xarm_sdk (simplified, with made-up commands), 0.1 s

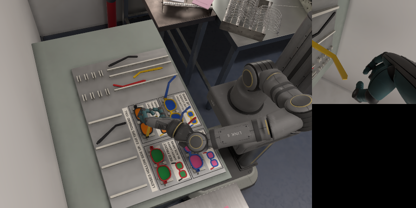R 478 -20 195, -9 -96 -27, 98 -13 14, 11, tips 15 22 90, 15 56 92, 5 37 62. Base. Camera 715 460 1088, -25 -46 -85, -93 35 9
arm.set_servo_cartesian([478.4, -20.5, 195.2, 152.6, 72.0, 56.2])
arm.set_gripper_position(120)
arm.move_thumb(14.6, 22.4, 90.5)
arm.move_index(14.6, 55.9, 92.1)
arm.move_middle(5.5, 36.9, 61.8)
base.move(0.0, 0.0, 0.0)

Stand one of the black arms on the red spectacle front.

arm.set_servo_cartesian([472.9, -81.8, 196.7, 152.3, 59.4, 47.3])
arm.set_gripper_position(121)
arm.move_thumb(14.7, 21.7, 90.5)
arm.move_index(14.6, 55.9, 92.0)
arm.move_middle(5.5, 36.9, 61.9)
base.move(-0.2, 0.0, 0.0)
